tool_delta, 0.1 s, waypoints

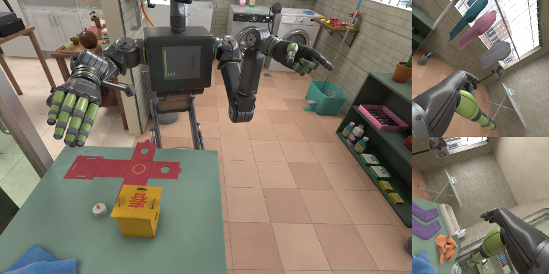R -239 290 319, -17 60 -78, 53 -61 -59, 96, tips 15 -12 123, 21 106 124, 4 106 125, -13 107 122, -28 104 102. L 298 211 581, 3 4 -100, -99 -12 -4, 72, tips 15 12 123, 15 -105 124, 6 -43 74, -10 -40 66, -21 -39 60. Base. Camera 619, 4 64 77, 100 -6 0

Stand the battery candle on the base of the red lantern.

R541388583549524492500t500500500i500500500r500500500 L500499499500500500501t500500500i500500500m500500500r500500500l501501501 B500500500
